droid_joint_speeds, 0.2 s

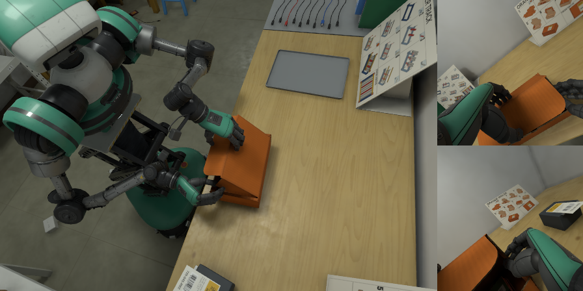R joints 3 29 -24 127 -31 -50 129, 533 -148 116, 78 52 -34, 58 -81 9, 1, tips 16 37 124, 20 54 124, 4 51 124, -13 50 122, -27 52 109. L joints 75 14 -62 102 33 -106 70, 513 -31 186, 0 0 -100, -100 -9 0, 67, tips 15 -6 125, 21 -88 125, 4 -88 125, -13 -88 122, -27 -90 109. Torso joints 234. Base. Camera 744 -396 889, -30 43 -85, 93 34 -15

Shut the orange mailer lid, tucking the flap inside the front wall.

[0.00, 0.00, 0.00, 0.00, 0.00, 0.00, 0.00, 1.00, 0.000, -0.011, 0.000, 0.000, 0.005, 0.000, -0.002, 0.005, 0.001, 0.000, 0.000, 0.000, 0.000, 0.000, 0.000, 0.00, 0.00, 0.00, 0.00, 0.00, 0.00, 0.00, 0.36, 0.000, -0.023, 0.000, 0.000, 0.011, -0.001, 0.000, 0.000, 0.000, 0.000, 0.025, 0.000, 0.000, 0.026, 0.000, 0.000, 0.000, 0.000, 0.00]
